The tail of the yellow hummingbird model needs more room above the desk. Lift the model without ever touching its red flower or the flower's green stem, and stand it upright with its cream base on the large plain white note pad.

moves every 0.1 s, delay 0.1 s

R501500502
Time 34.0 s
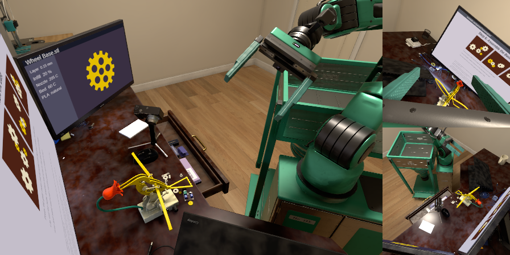C537 R531565359435539435425459551128e676536435

R491505501500502497500
R477514500501505493500
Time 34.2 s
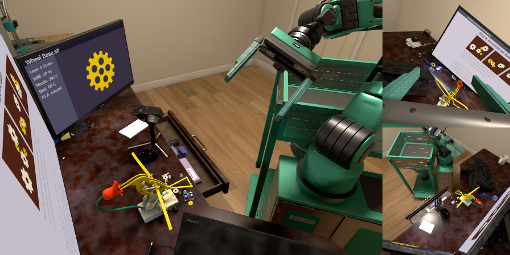C537 R531565359435539435425459551128e676536435

R463523499502508489500
R456529499503510486485
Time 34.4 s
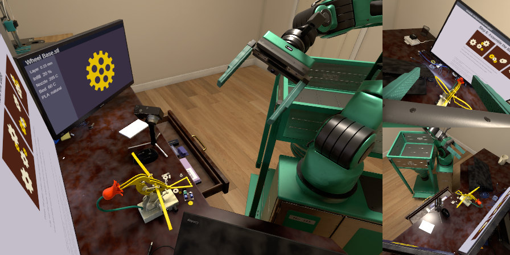C537 R523570358435546440424465555128e668527431

R453531499503511485500
R452531500503511485476
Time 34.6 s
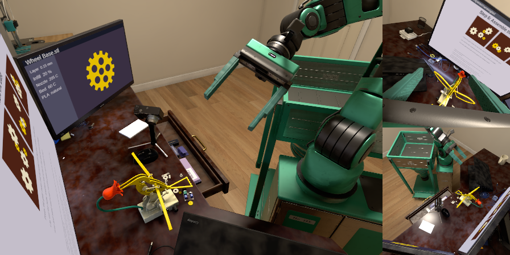C537 R513576358436554446425472560113e656516425

R452531499503511485500
R454530499503511485476
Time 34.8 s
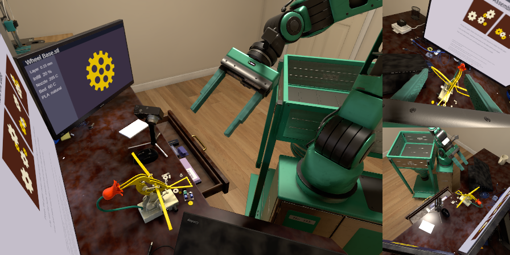C537 R506581357438560450426477564089e649512421

R453531499503512485500
R455529499502511486480
